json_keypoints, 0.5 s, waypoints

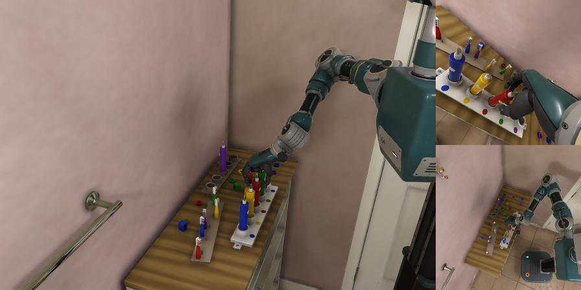R 377 -297 990, 1 -1 -100, 96 -29 2, 40, tips 15 19 124, 24 74 125, 6 74 125, -10 40 64, -22 39 59. Base. Camera 489 792 1703, 2 -89 -46, -100 -3 1
{"arm": {"points": [375.3, -295.1, 1110.1, 348.2, -288.2, 989.7, 405.6, -305.5, 990.7], "thumb": [15.3, 19.2, 124.4], "index": [23.8, 74.1, 125.4], "middle": [6.3, 74.2, 125.4], "ring": [-9.9, 40.0, 64.3], "little": [-21.7, 39.2, 58.9]}, "base": [0.0, 0.0, 0.000]}

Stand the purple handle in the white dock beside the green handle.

{"arm": {"points": [384.1, -312.2, 1170.0, 357.1, -303.9, 1049.5, 414.0, -324.3, 1050.5], "thumb": [15.4, 18.7, 124.4], "index": [23.6, 74.8, 125.4], "middle": [6.3, 74.0, 125.4], "ring": [-10.0, 40.0, 65.1], "little": [-21.4, 39.2, 59.1]}, "base": [0.0, -0.1, 0.000]}
